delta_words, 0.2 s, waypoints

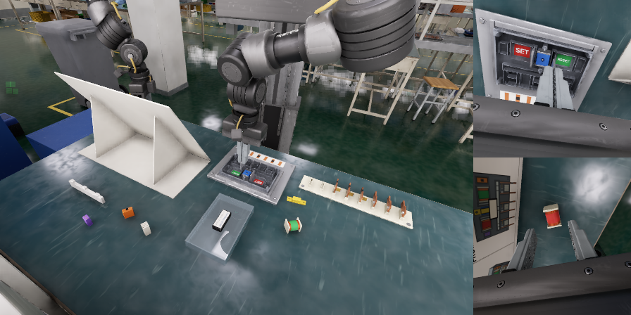R -330 423 808, 0 100 0, 3 0 100, 46. L 32 419 520, 1 100 0, -88 1 47, 2. Base. Camera 502, 2 62 78, 100 -3 0

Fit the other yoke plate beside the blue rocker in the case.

R right 1 L down 3 tipaway 0 close 2 B500500500
